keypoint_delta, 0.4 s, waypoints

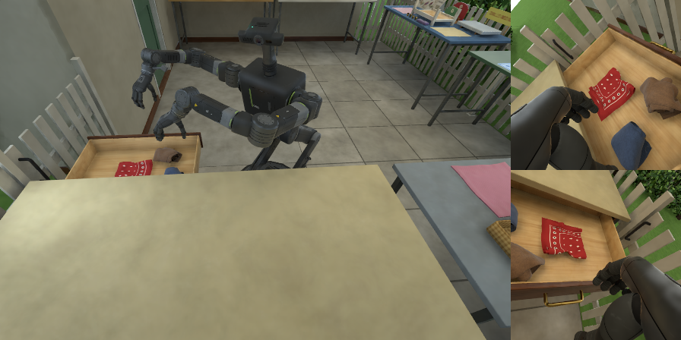R -542 662 1107, 0 100 0, -52 0 -85, 68, tips 15 5 125, 21 88 126, 4 88 125, -12 89 121, -28 91 109. L -343 646 816, 0 100 -1, 100 0 -4, 78, tips 15 -1 124, 21 -93 126, 4 -93 125, -13 -93 122, -28 -94 108. Base. Camera 902, 1 72 69, 100 -2 0

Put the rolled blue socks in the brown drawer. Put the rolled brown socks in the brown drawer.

done
